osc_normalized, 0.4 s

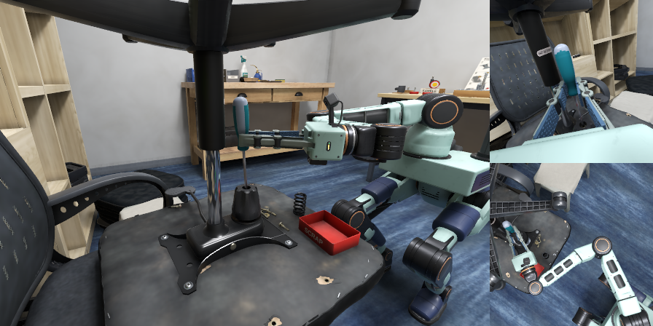R 706 -31 773, 85 -52 0, -52 -85 2, 21. Base. Camera 942 390 886, -45 -83 -33, -88 47 0

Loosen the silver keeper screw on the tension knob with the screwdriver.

[-0.019, -0.010, -0.015, -0.007, 0.001, 0.401, 1.00, 0.000, 0.000, 0.000]
